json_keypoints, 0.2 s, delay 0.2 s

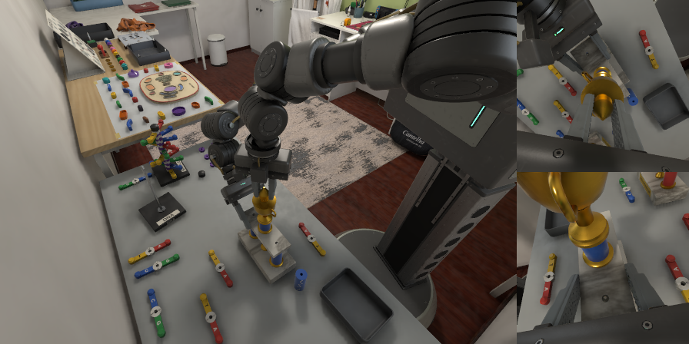R 577 -33 130, -21 75 -63, 96 27 0, 56. L 567 1 275, -1 0 -100, -85 53 1, 24. Camera 687 383 727, -20 -69 -69, -95 30 -3
{"right": {"points": [603.0, -123.1, 205.2, 541.0, -43.8, 129.8, 613.6, -23.0, 129.8]}, "left": {"points": [567.7, 0.3, 395.3, 548.2, 12.0, 275.4, 585.4, -10.9, 275.1]}}

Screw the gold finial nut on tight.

{"right": {"points": [603.0, -123.4, 205.3, 548.8, -41.7, 130.0, 606.0, -25.2, 130.3]}, "left": {"points": [568.8, 0.6, 395.1, 567.6, 16.4, 275.2, 569.0, -13.5, 275.0]}}
